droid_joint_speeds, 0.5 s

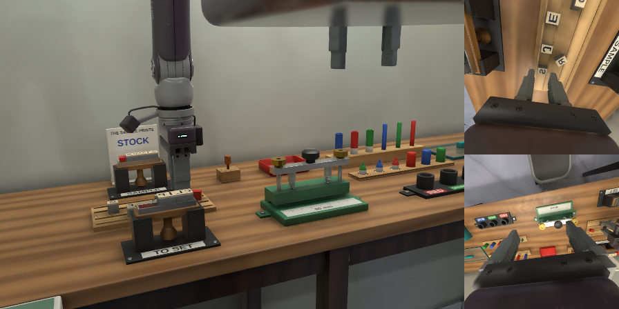R joints -12 14 29 124 0 13 12, 323 -135 282, 0 0 -100, 0 100 0, 94. L joints -4 76 8 82 0 13 -87, 477 161 56, 1 0 -100, 100 -2 1, 30. Torso joints 891. Base. Camera -267 331 309, 91 -34 -25, -36 -93 -3

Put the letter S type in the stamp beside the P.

[0.00, 0.00, 0.00, 0.00, 0.00, 0.00, 0.00, 0.00, 0.00, 0.13, 0.00, -0.12, 0.00, -0.01, 0.00, 0.68, 0.000, 0.000, 0.000, 0.000]
